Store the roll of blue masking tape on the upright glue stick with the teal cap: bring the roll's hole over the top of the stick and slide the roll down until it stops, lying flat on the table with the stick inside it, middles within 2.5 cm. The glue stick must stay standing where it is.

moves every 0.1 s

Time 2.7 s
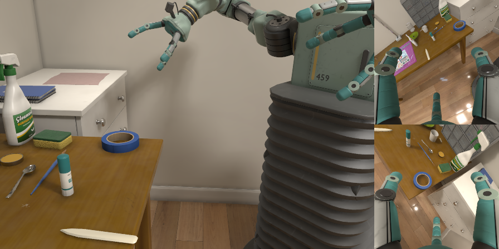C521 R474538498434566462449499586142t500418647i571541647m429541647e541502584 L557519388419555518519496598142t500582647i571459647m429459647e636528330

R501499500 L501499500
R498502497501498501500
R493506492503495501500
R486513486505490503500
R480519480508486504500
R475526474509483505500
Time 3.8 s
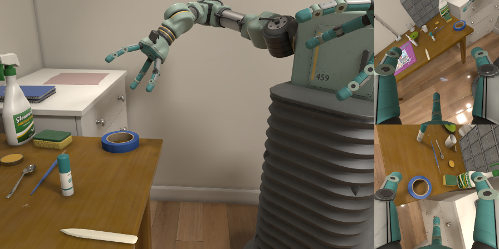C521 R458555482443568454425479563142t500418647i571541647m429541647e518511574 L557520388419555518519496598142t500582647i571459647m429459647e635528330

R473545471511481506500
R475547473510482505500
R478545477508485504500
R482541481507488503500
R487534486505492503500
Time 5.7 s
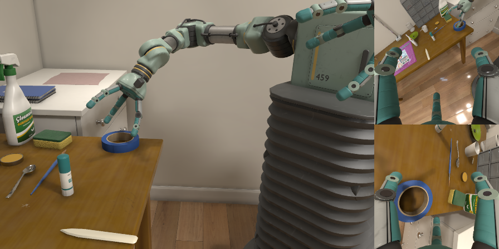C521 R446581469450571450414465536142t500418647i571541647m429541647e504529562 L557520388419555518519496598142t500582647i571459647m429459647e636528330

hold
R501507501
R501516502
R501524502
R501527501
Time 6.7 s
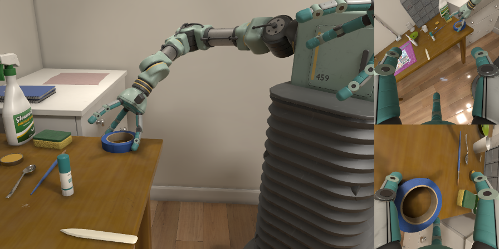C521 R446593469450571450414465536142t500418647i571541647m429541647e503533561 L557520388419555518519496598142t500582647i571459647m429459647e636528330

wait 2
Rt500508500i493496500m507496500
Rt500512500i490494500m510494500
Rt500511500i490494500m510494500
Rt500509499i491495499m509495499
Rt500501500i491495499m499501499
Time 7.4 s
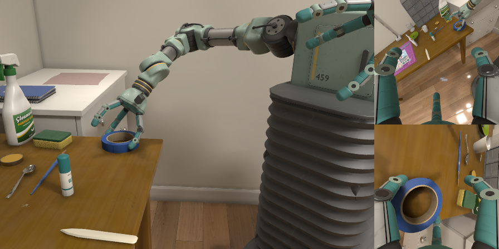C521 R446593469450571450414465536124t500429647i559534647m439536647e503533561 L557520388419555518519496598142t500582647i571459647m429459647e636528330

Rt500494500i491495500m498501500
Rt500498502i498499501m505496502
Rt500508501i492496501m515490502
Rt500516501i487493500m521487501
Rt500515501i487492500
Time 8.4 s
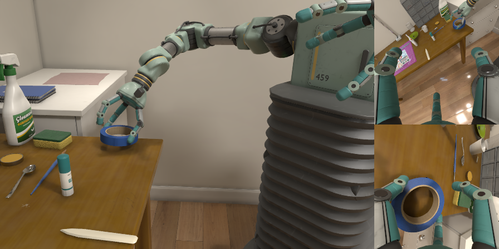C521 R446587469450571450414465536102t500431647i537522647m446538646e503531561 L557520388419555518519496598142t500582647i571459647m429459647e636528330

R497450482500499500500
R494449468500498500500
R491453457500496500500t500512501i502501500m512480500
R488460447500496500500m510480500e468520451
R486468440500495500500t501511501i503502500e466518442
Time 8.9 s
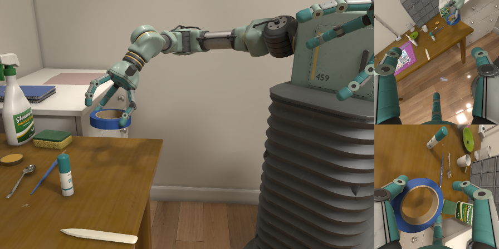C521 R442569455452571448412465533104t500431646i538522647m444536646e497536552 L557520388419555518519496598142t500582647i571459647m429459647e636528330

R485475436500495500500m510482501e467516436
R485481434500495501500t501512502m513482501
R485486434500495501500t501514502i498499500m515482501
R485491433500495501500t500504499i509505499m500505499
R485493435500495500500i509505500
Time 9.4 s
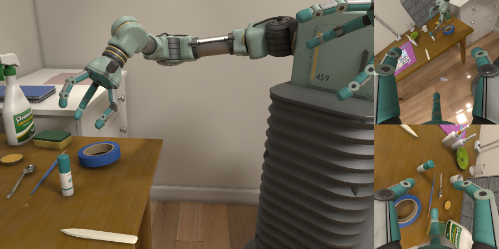C521 R436563429456571445410465527088t500444647i542525647m455522647e486540527 L557520388419555518519496598142t500582647i571459647m429459647e636528330

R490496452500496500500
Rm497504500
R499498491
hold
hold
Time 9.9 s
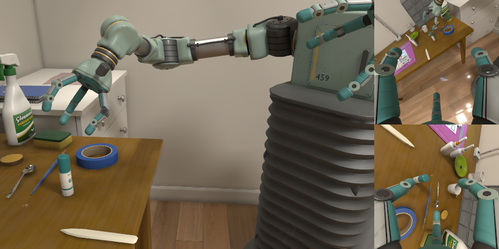C521 R434563419457571444410465524097t500443646i548528647m451528647e483541515 L557519388419555518519496598142t500582647i571459647m429459647e636528330

hold
hold
hold
hold
R502499505500501500500t500492500i508504500m494504500
R502501510t500484500i515509500m486508500
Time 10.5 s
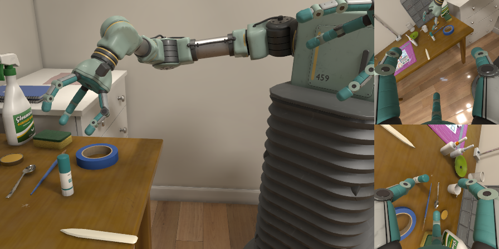C521 R434563419457571444410465524100t500442647i550529647m450529647e484541515 L557520388419555518519496598142t500582647i571459647m429459647e636528330

R502503516500502500500t500477500i521512500m480512500
R502505519500503500500t500483500
R502506521500503500500t500492500i509505499m491505499
R502508523500504500500t500495500
R503511525500504500500t500498500
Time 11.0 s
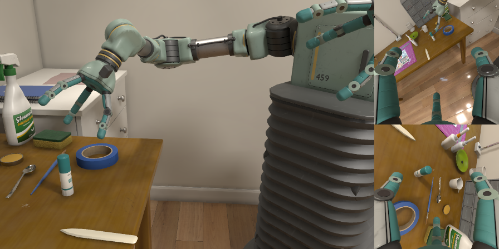C521 R434565426455571446410465528142t500419647i571541647m430541646e485542522 L557520388419555518519496598142t500582647i571459647m429459647e636528330

R503513527500504500500
R503516528500504500500
R503518529500504500500
R502522527500504500500
R502525525
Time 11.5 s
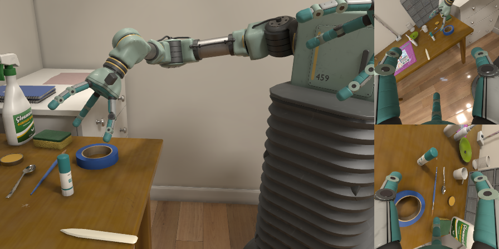C521 R435572437452571448412465533142t500418647i571541647m430541646e488543532 L557520388419555518519496598142t500582647i571459647m429459647e636528330

R502527521500503500500
R502527517500503500500
R502527513
R502526509500502500500
R502527505
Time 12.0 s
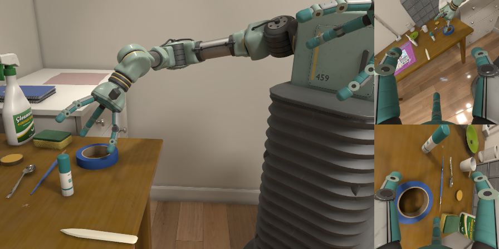C521 R435583444451571450413465536142t500418647i571541647m429541646e491546538 L557520388419555518519496598142t500582647i571459647m429459647e636528330

R502526502
R501523501
R502518500
R501510500
hold
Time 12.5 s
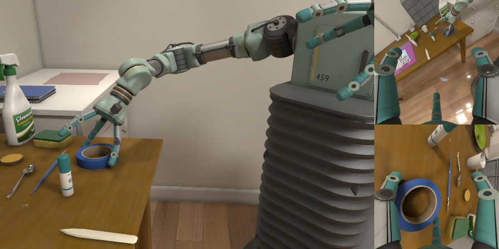C521 R435592444451571450413465536142t500418647i571541647m429541646e492550538 L557520388419555518519496598142t500582647i571459647m429459647e636528330

hold
R501499500
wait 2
Rt500509500i493496500m508495500
Rt500512500i490494500m511494500
Rt500511500i490494500m511494500
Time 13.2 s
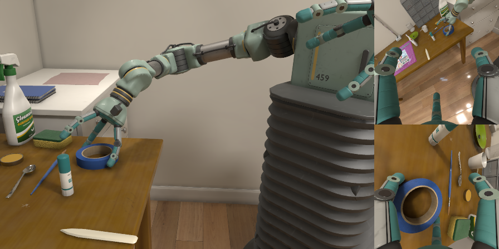C521 R435593444451571450414465536138t500422647i567539647m434538647e492550538 L557520388419555518519496598142t500582647i571459647m429459647e636528330

Rt500509500i491495500m510494500
Rt500502500i491495499m499500500
Rt500494500i490495500
Rt500498500i499500500m505496501
Rt500504502i496498502m513492502
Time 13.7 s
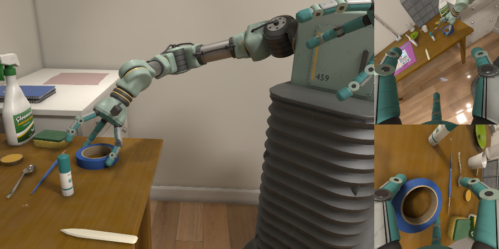C521 R435593444451571450414465536121t500426647i552530647m438536646e492550538 L557520388419555518519496598142t500582647i571459647m429459647e636528330

Rt500515502i489493501m521488501
Rt500516501i486492500m518489500
R501495500t500516501i488493499m516487500
R501488500m513483500
R501479500m511481500
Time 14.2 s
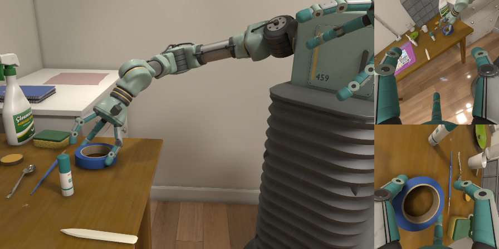C521 R435592444451571450413465536104t500429647i539523647m448537647e492550538 L557520388419555518519496598142t500582647i571459647m429459647e636528330

R501468499
R501459494
R500449486500498500500
R498446475500496500500m512480500
R496448464500495500500
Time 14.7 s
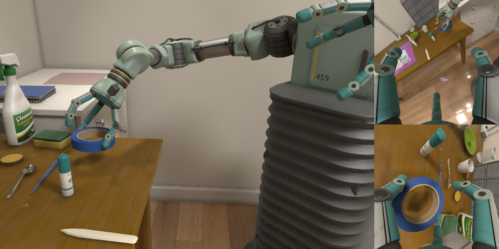C521 R434577441451571449413465535104t500429647i539522647m447536647e490544535 L557520388419555518519496598142t500582647i571459647m429459647e636528330

R495456454500494500500
R494465445500493501500
R494474440500493501500
R494482437500492501500
R494488440500493500500t501514502m512480500
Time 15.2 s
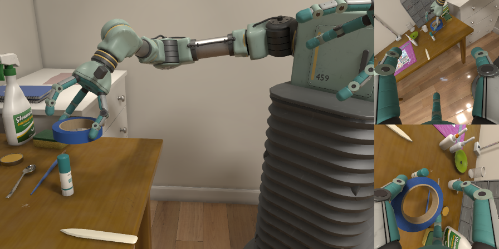C521 R432565423455571446411465528104t500429646i539522647m446535647e484541515 L557520388419555518519496598142t500582647i571459647m429459647e636528330

R494493447500493500500
R495496457500494500500
R497497467500495501500
R499498478
R500499488
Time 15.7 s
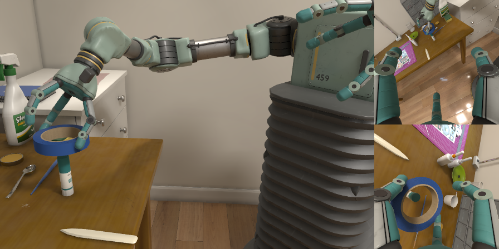C521 R430563403460571442408465520105t500429646i539522647m445534646e482540499 L557520388419555518519496598142t500582647i571459647m429459647e636528330

hold
hold
hold
Rt501515502m512481500
R501499501
R501505502
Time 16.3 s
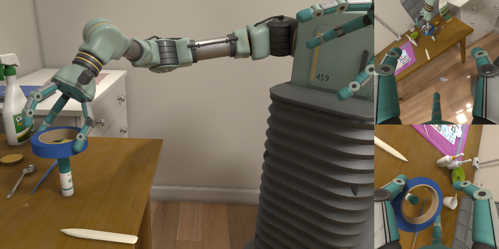C521 R430563401460571442409465519105t500429646i539522647m444534646e482540497 L557520388419555518519496598142t500582647i571459647m429459647e636528330

R500513503
R500523504
R500532503e505522500
R501540503
R502545501t501515501
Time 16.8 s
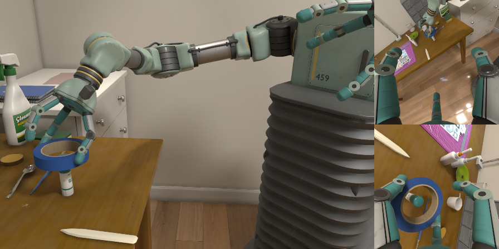C521 R430572402460571442408465519105t500429646i539522647m444534646e483545499 L557520388419555518519496598142t500582647i571459647m429459647e636528330

R502546501t501515501
R501544501t501514502
R501537501t501514502
R501530501
R501521501
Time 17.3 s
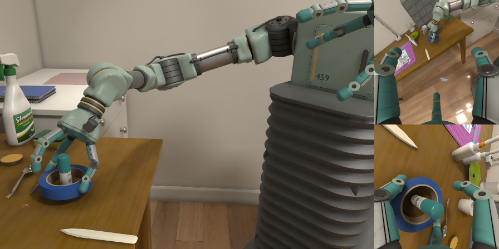C521 R430589402460571442409465519105t500428646i539522647m443533646e486554499 L557520388419555518519496598142t500582647i571459647m429459647e636528330

R502514501t501515502
hold
hold
R501499500
Rt501515502
Rt501515502
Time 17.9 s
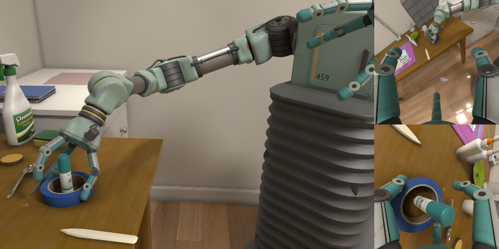C521 R430593402460571442408465519105t500429646i539522647m443534646e487556499 L557520388419555518519496598142t500582647i571459647m429459647e636528330

Rt501515502
R501500500t501507501m507492501
Rt500499500m500500501
Rt500498500i501501500m499501500
R501500501t500497500i503502500m498501500
Rt500496500i504502500m497501500
Rt500495500i511506500m493502500
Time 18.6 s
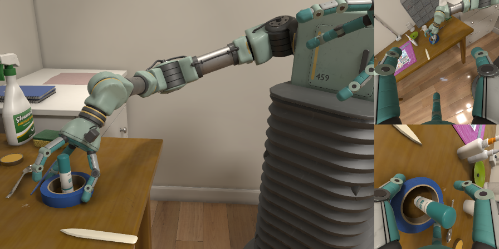C521 R430594402460571442408465519111t500425646i541524647m441536646e487556499 L557520388419555518519496598142t500582647i571459647m429459647e636528330

Rt500491500i524514500m487506500
Ri528516499m490505500
R501493501i522512499
R502485502t500500501
R503473503t500502501
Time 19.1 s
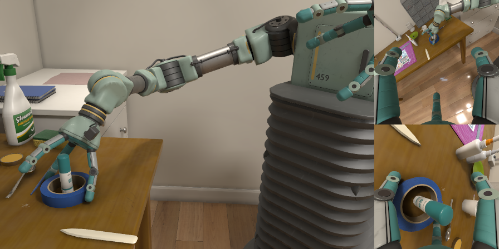C521 R430592403460571442409465519142t500416646i571541647m429541646e486556499 L557520388419555518519496598142t500582647i571459647m429459647e636528330

R505462506
R508451510
R511441515e493475514
R516437521
R520436528
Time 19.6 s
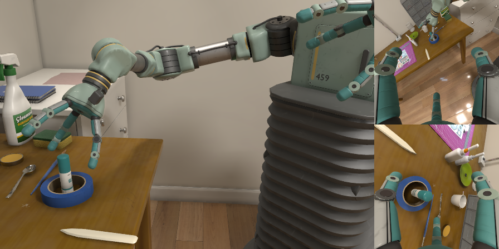C521 R433572407460571442409464519142t500418647i571541647m429541646e484547504 L557520388419555518519496598142t500582647i571459647m429459647e636528330

R523441532
R523447533
R521456530
R518464525
R514474518
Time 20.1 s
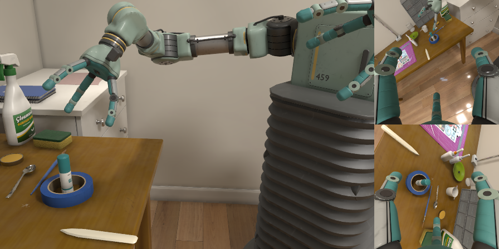C521 R441554419460571442409464519142t500418647i571541647m429541646e483537516 L557520388419555518519496598142t500582647i571459647m429459647e636528330

hold
hold
hold
R501498501
hold
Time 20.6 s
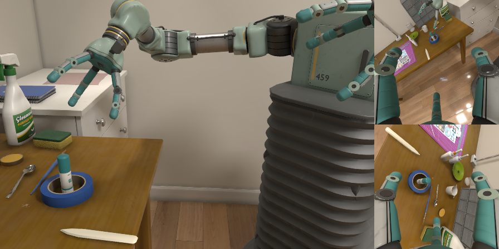C521 R442551421460571442409465519142t500418647i571541647m429541646e483535518 L557520388419555518519496598142t500582647i571459647m429459647e636528330

hold
hold
hold
hold
hold
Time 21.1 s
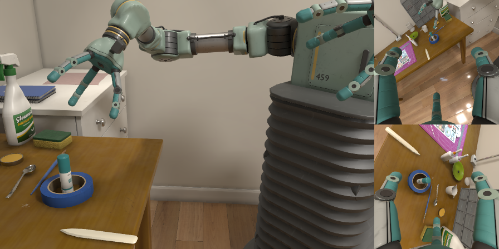C521 R442551421460571442409465519142t500418647i571541647m429541646e483535518 L557520388419555518519496598142t500582647i571459647m429459647e636528330

hold
hold
hold
hold
hold
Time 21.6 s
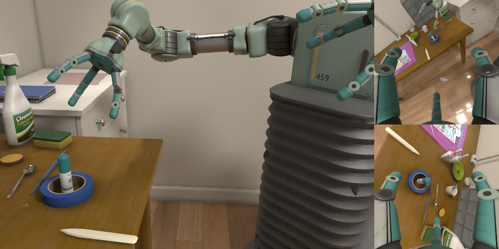C521 R442551421460571442409465519142t500418647i571541647m429541646e483535518 L557520388419555518519496598142t500582647i571459647m429459647e636528330

hold
hold
hold
hold
hold
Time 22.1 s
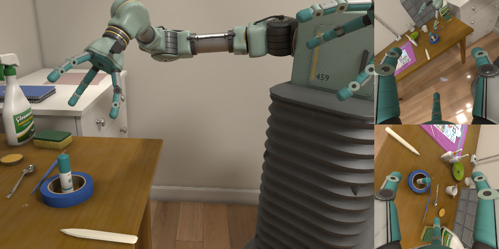C521 R442551421460571442409465519142t500418647i571541647m429541646e483535518 L557520388419555518519496598142t500582647i571459647m429459647e636528330

done
